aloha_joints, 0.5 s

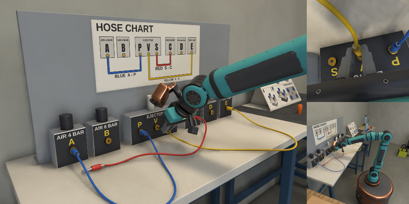R joints -11 -8 121 -18 25 24, 691 89 57, 69 0 -72, 0 100 0, 14. Camera 50 640 350, 77 -59 -22, -61 -79 -2
[-0.187, -0.148, 2.107, -0.318, 0.441, 0.426, 0.13]

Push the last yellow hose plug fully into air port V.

[-0.173, -0.090, 2.052, -0.301, 0.434, 0.402, 0.00]
